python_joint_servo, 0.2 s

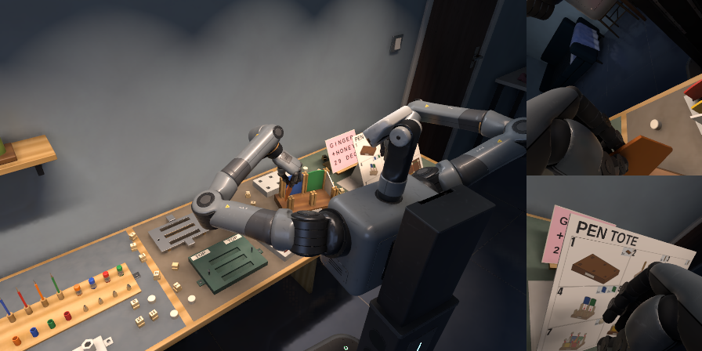R joints 57 133 -56 129 -92 59 -119, 419 -399 243, -1 -1 -100, 82 -57 -1, 15, tips 17 31 124, 25 63 125, 6 62 125, -13 41 66. L joints 66 51 -47 108 119 -83 -81, 476 12 206, 18 -24 -95, 81 58 0, 0, tips 17 -38 123, 24 -52 125, 6 -52 124, -14 -42 57. Torso joints 574. Base. Camera -445 654 1012, 71 -41 -57, -48 -88 2
right.servo_j([1.001, 2.321, -0.977, 2.244, -1.612, 1.028, -2.083])
right.gripper.move(0.015)
right.move_thumb(0.017, 0.031, 0.124)
right.move_index(0.025, 0.063, 0.125)
right.move_middle(0.006, 0.062, 0.125)
right.move_ring(-0.013, 0.041, 0.066)
left.servo_j([1.145, 0.894, -0.815, 1.891, 2.069, -1.452, -1.410])
left.gripper.move(0.000)
left.move_thumb(0.017, -0.038, 0.123)
left.move_index(0.024, -0.052, 0.125)
left.move_middle(0.006, -0.052, 0.124)
left.move_ring(-0.014, -0.042, 0.057)
torso.move(0.574)
base.move(0.000, 0.000, 0.000)

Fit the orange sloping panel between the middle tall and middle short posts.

right.servo_j([1.001, 2.322, -0.976, 2.246, -1.612, 1.028, -2.081])
right.move_middle(0.006, 0.063, 0.125)
left.servo_j([1.190, 0.864, -0.850, 1.886, 2.006, -1.347, -1.268])
left.move_thumb(0.020, -0.060, 0.113)
left.move_index(0.023, -0.038, 0.119)
left.move_middle(0.006, -0.042, 0.118)
left.move_ring(-0.013, -0.042, 0.057)
